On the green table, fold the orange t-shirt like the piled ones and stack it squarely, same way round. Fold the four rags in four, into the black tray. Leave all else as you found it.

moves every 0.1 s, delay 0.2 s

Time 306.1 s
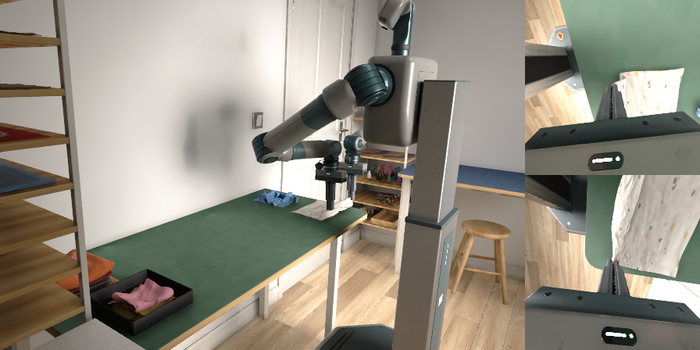C514 R608639714504600496419505559003e664542770 L576639674504600497420505559002e506564625

hold
R495494503499500499500 L494494503499500498500
R489488507497500497500 L488488507497500496500
R484485511496500495500 L482484511496500495500
R481485513495500494500 L481484513495500494500
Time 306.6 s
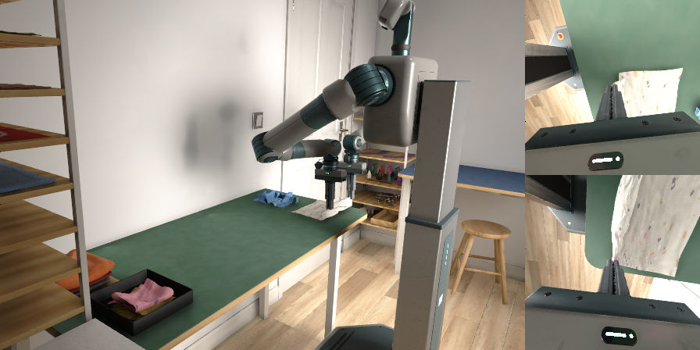C514 R607639715504600496419506559003e664542770 L576638674504600497420505560002e506563625

R480485514495500493500 L480485514495500493500
R479486515495500493500 L479487515495500492500
R479488515495500492500 L478489515495500492500
R478491515495500492500 L477491515495500492500
R477495515495500492500e472495501 L477495515495500493500
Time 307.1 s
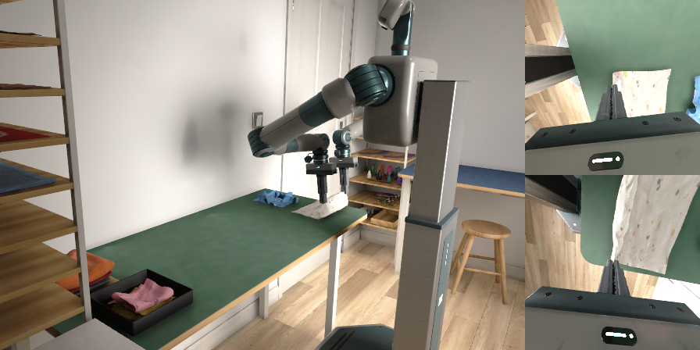C514 R600633720512599490420516558003e658537772 L569633679512599490421516559002e502558625

R477499515495500493500e471497500 L477500516495500493500
R477504515495500493500 L477504516495500493500
R478507515495500493500 L477508516495500493500
R479509515495500493500 L477510515495499493500
R479511515495500493500 L478512514495500493500
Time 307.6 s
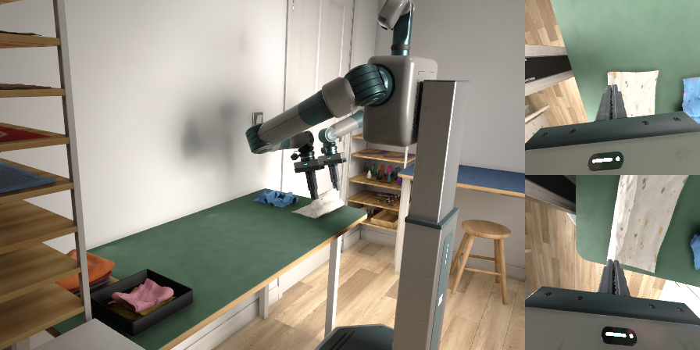C514 R592632727521596482422528557003e649536773 L560632686522596483423528557002e500555626

R480512514496500494500 L480513513495500494500
R481514513497500495500 L480514513496500495500
R482516513497500496500 L481516513497500496500
R482517512498500496500 L482518512498500496500
R483519512498500496500 L482520511498500497500
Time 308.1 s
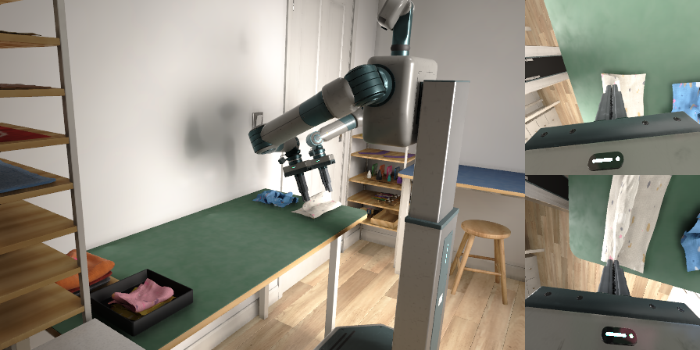C514 R584637733530592476425538554003e638539771 L552636692530592476426539555002e504556630

R483520511498500496500 L483521511498500497500
R485520510498499497500 L485521510498500497500
R488519508498500497500 L487520508498500497500
R491516506 L491516506
R494512504499500498500 L493512504499500499500
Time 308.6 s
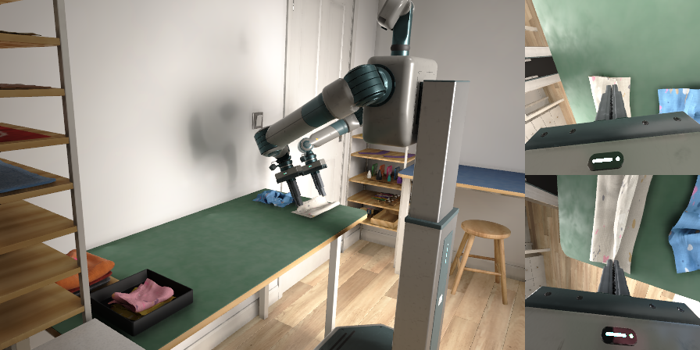C514 R577644738535589472428545553003e629544767 L545644697535589473428545553002e509558635

R496507502 L496507502
hold
L499501499
hold
hold
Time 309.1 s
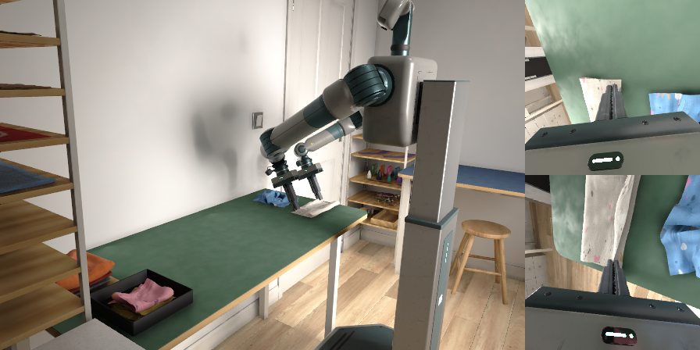C514 R575649740537588470429547552003e624547765 L542649700537588471429547552002e514560639

hold
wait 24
R502498498500500500510 L502499497500500500509e500497503
R504497497500500500519 L503498496500500500520
R505496496 L505496496
R505495496 L505495496
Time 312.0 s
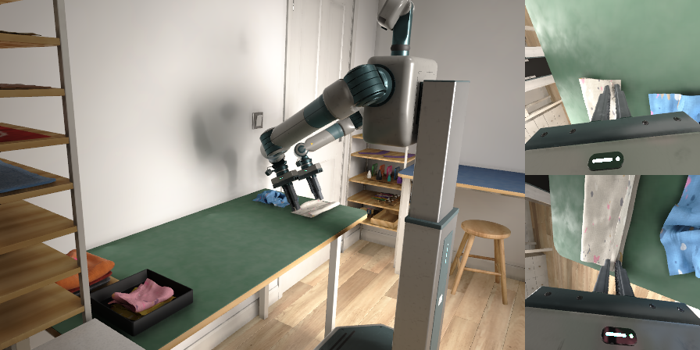C514 R575649740537588470429547552021e624547764 L542649699537588471429547552021e514560639

R501491498 L502490499
R497485501 L497485501
R493480504 L493480504
R492477505501500501497 L491478505500500501497
R493482504503500504500 L492482504503500505500
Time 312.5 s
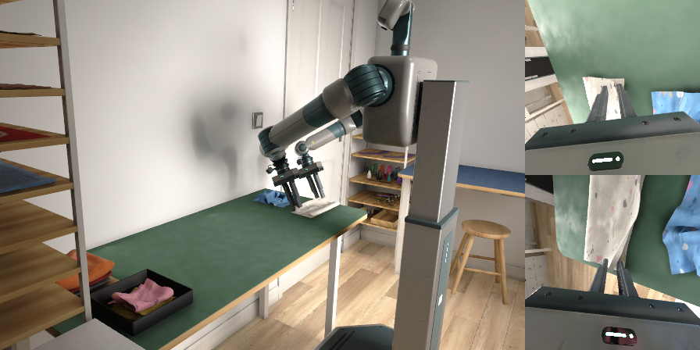C514 R575646740537588471429547552022e625546765 L543646699537588471429547552022e512558638

R495489503506500508497 L495489502506500509496
R499495500509500512500 L498495500509500512500
R501498498511500514496 L502498497511500514496
R504499496511500515500 L504499496511500515500
R506499494511500516500 L507499494512500515500
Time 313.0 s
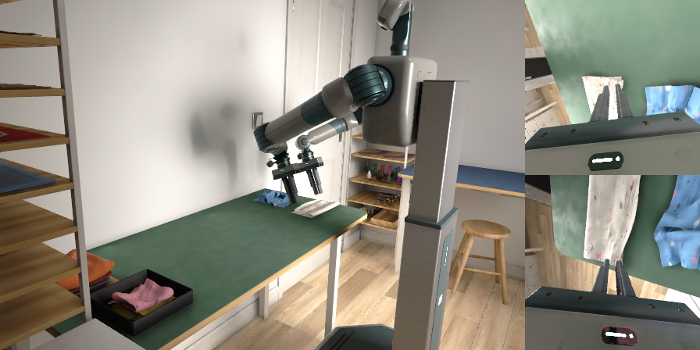C514 R573641742530593476425538555011e628542768 L541641701529593477425537555010e508555636

R510500491511500516500e532493508 L510500492511500515500
R514499489511500515496 L514499490511500514497
R516499487510500514500 L517499488511500513500e493499490
R517498486508500512500 L518498487510500511500
R515498487507500510500 L516499487508500509500
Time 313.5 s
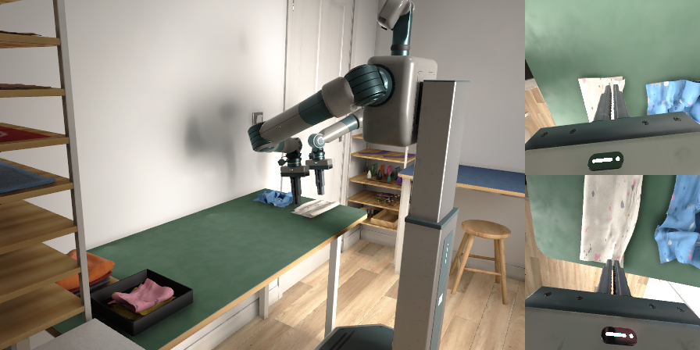C514 R576642739510599492420513558005e641539771 L543641699510599492420513559006e502554630

R512498489505500508500 L514499489506500507500
R508499492
L505499496502500502504
L502499498500500501504
R501499498 L501499498500500500504
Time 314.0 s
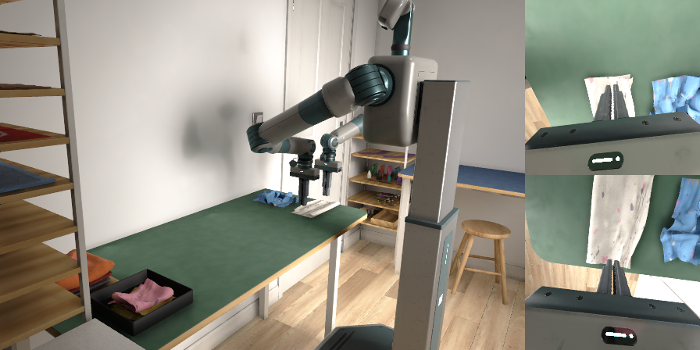C514 R581641735499600500419499559005e650539772 L549641695499600501420499559006e501554627

L501499499500500500497
hold
L500499499
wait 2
R503503497 L502503497
R505507495 L505507495
R508513493 L508513493
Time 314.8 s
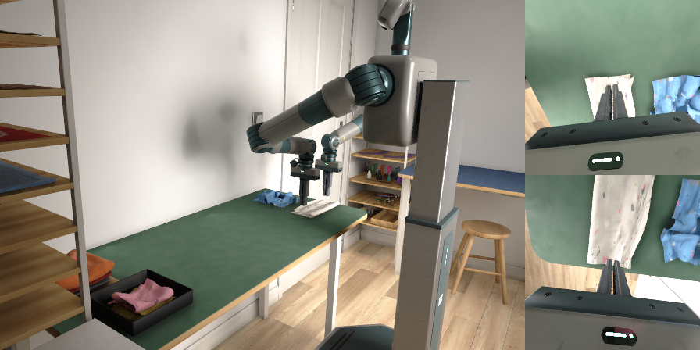C514 R581641735499600500419499559005e651539772 L549641695499600501419498559004e501555627

R509517493 L509518492
R507520494 L507520494
R504519496 L505520496
R502516497 L502516497
R500512499501500500511 L501512498500500500512
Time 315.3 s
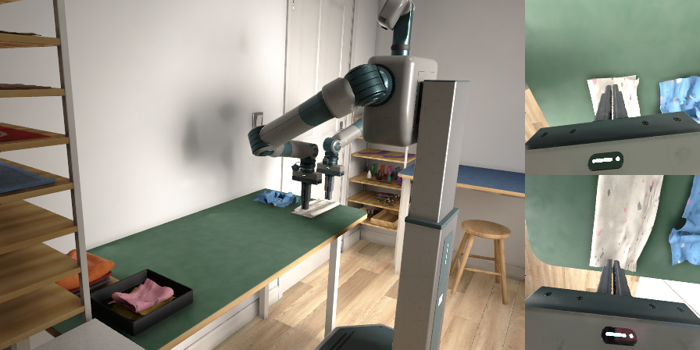C514 R584646733499600500419499559005e651542771 L551646693499600501419498559004e503558626

R498507500 L498508500
R495503502500500500512 L496504502500500500513
R494501503 L493501504
R493500505500500501512 L492499504500500500512
R492500505 L491499505
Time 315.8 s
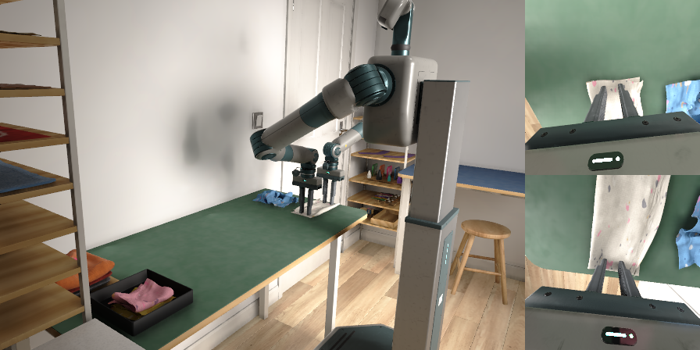C514 R584651733499600500419499559028e650545770 L551651693499600501419499559027e504560626

R492499505500500500512 L492499504500500500512
R491499505 L492500505
R492499505500500500511 L492500504500500501512
R492499505 L492499504
R492499504501500501512 L492499504500500500512
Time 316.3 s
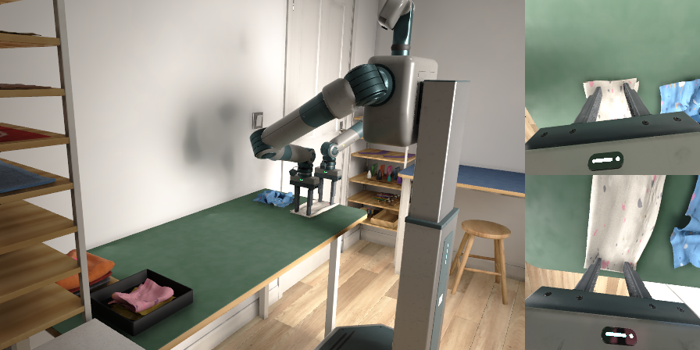C514 R581651735499600500419499559053e649544770 L548651695499600501419499559051e504560627

R492499504 L492499505501500500500
R492499504501500500512 L492499505501500500512
R492499505 L492499505
R492500505500500500500 L492499504
Le500496504
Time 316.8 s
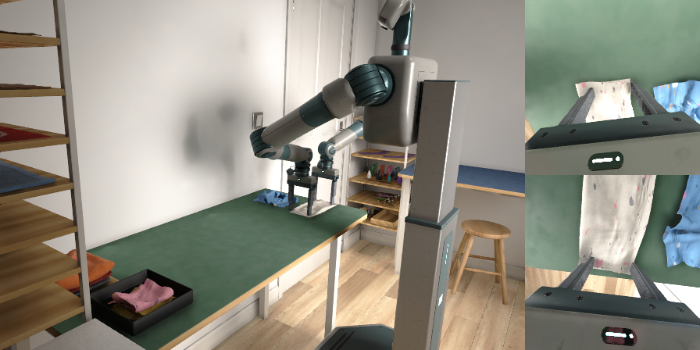C514 R578651738498600500419499559088e647544770 L545651697499600501419499559088e504559627

hold
R499499500
hold
hold
R500490499 L500491499
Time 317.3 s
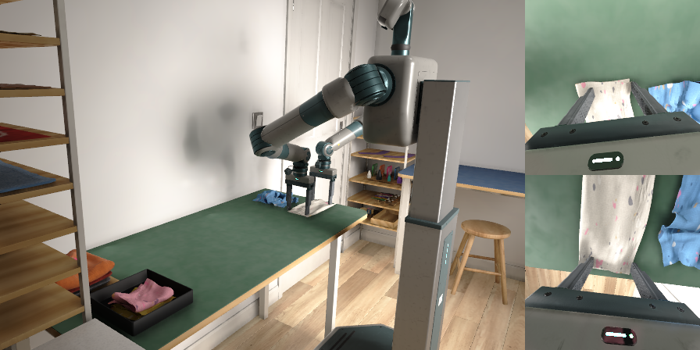C514 R576651739499600500419499559088e646544769 L543651699499600501420498559088e504558628

R500481499500500500497 L500481499500500500497
R500472499500497500500e502483507 L500471499500503500500
R500468498500494500496 L500467497500507500496
R498470495500488500500 L497468493500513500500
R497475492500483500494 L494472488499518500494
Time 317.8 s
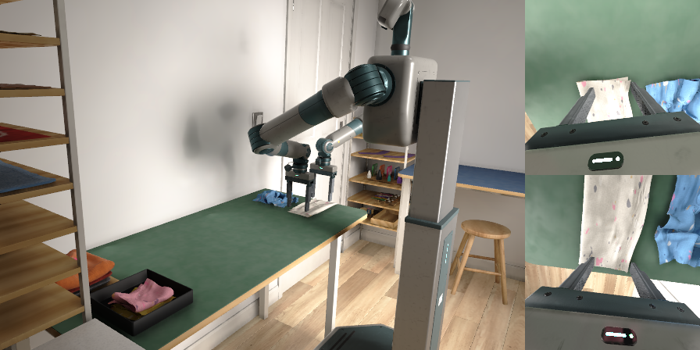C514 R576646739498600500419499558081e646542770 L543646699499600501420498560080e502556628

R495481489500479499500 L491477481499521500500
R493484487500478499495 L488480475499523500495
R491486484500477499500 L486483469499524499500
R489488481500477499495 L484484466499524499494
R488490479500477500500 L483487464499524499500e477479472
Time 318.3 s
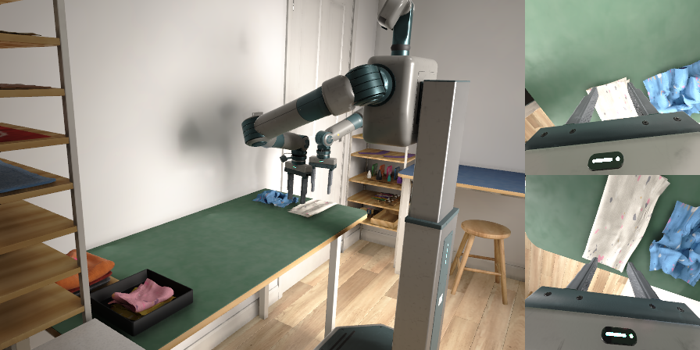C514 R574638736499600499407499538070e645537772 L540636693499600501437499578070e496548625

R488492478500477499495 L482488464500524500495
R488494478500477499500 L483489465500524499500
R488496478500477499496 L483490467499524500500
R487497477500477500500e472497495 L484491469499524500500
R487499477500477500497e471498494 L485491471499524500495
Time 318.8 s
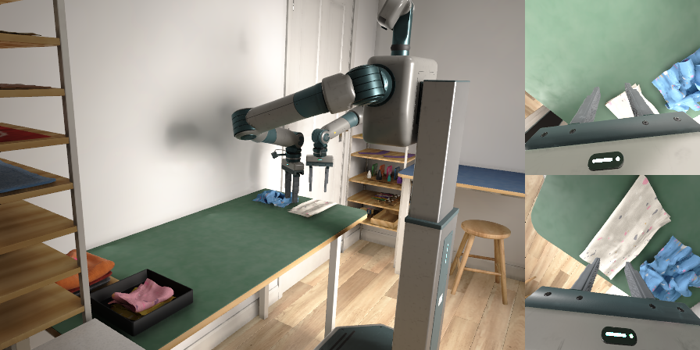C514 R569635729500600499400500508056e637535772 L533631681500600501465499594059e487541615

R486499476500476500500 L485491471500523500500
R485500475500476499497 L485491472500523500497
R485500473501476499500 L485491472500523500500
R484501472501476500496 L485492472500523500500
R483501471501476500500 L485492472499523500500
